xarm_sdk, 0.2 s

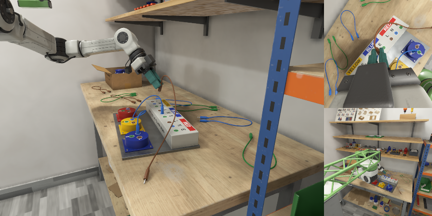R 830 78 187, 48 -43 -77, -66 -75 1, 11. Base. Camera 610 -745 387, 26 91 -33, 96 -28 -1
arm.set_servo_cartesian([829.7, 77.5, 186.6, 179.0, -40.0, -40.8])
arm.set_gripper_position(97)
base.move(0.0, 0.0, 0.0)

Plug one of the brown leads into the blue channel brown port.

arm.set_servo_cartesian([836.1, 107.6, 167.6, 179.6, -51.1, -47.5])
arm.set_gripper_position(0)
